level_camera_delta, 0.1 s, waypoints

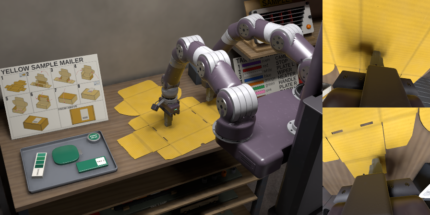R 264 1156 1637, 0 100 -1, -56 1 83, 0. L 65 1185 1476, 0 100 0, 57 1 -82, 0. Base. Camera 2050, 2 60 80, 100 -3 0

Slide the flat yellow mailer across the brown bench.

R500500500501500500500 L510503485499500499500 B501500499
